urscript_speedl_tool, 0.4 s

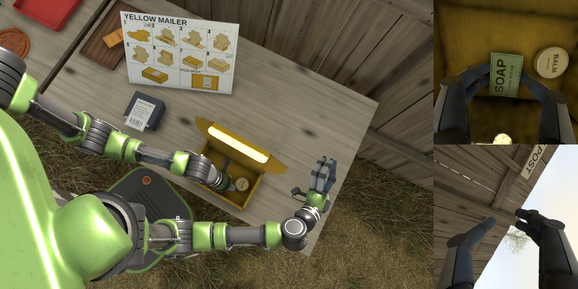R 342 1025 222, 33 -27 91, -63 -78 0, 32, tips 0 -25 145, 12 24 147, -12 23 146. L 23 1307 217, 8 98 15, 86 1 -51, 48, tips 0 32 146, 12 -33 147, -12 -34 146. Base. Camera 2179, 0 96 27, 100 0 0

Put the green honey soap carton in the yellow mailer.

speedl(in_tool([0.000, 0.000, 0.000, 0.00, 0.00, 0.00]), a=5) # right
rq_move(191) # right
set_thumb([0.000, 0.000, 0.000]) # right
set_index([0.000, 0.000, 0.000]) # right
set_middle([0.000, 0.000, 0.000]) # right
speedl(in_tool([0.000, 0.000, 0.000, 0.00, 0.00, 0.00]), a=5) # left
rq_move(99) # left
set_thumb([0.000, 0.045, 0.000]) # left
set_index([0.000, -0.039, 0.000]) # left
set_middle([0.000, -0.050, 0.000]) # left
set_base([0.000, 0.000, 0.000])
